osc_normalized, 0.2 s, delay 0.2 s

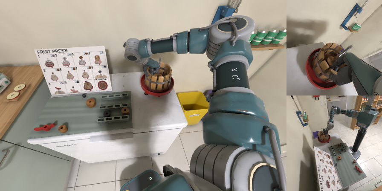R 564 -306 171, 3 -2 -100, 12 -99 3, 8, tips 15 33 125, 24 56 127, 7 57 126, -10 40 62, -21 38 54. Base. Camera 122 -39 595, 56 -29 -77, -46 -89 0

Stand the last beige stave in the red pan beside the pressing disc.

[0.000, 0.000, 0.000, 0.000, 0.000, 0.000, 0.68, -0.001, -0.021, -0.003, 0.001, 0.022, -0.003, 0.000, 0.023, -0.002, 0.000, 0.000, 0.000, 0.000, 0.000, 0.000, 0.000, 0.000, 0.000]
